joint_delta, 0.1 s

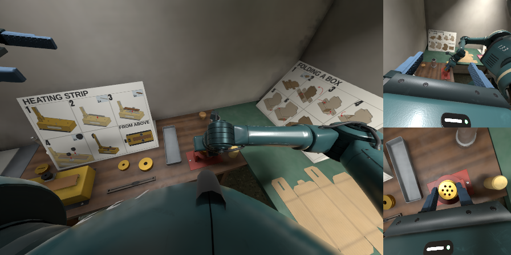R joints 70 25 -90 121 -136 87 82, 401 -17 89, 43 12 -90, 25 -97 -1, 44. L joints -10 67 51 113 -34 80 -47, 326 321 439, 30 -94 -16, -95 -29 -10, 110. Torso joints 427. Base. Head 6 48. Camera 108 8 523, 67 7 -74, 10 -99 0

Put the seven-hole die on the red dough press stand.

R495501496497492495500490 B500500500
